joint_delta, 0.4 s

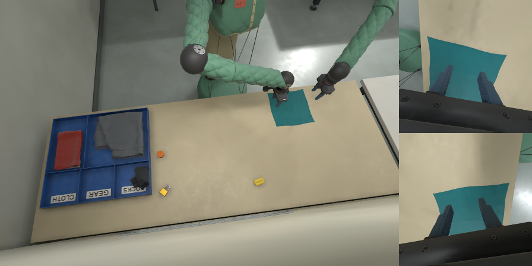R joints 103 27 -118 111 -89 59 0, 687 7 134, 3 9 -100, -99 15 -2, 50. L joints 105 50 -123 110 -84 63 -48, 725 253 134, -2 -9 -100, 97 -23 0, 50. Torso joints 716. Base. Camera 1153 -619 1237, -36 11 -93, 33 94 -2

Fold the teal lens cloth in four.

R492491502504495493554500 L492492502494500495509500 B500500500
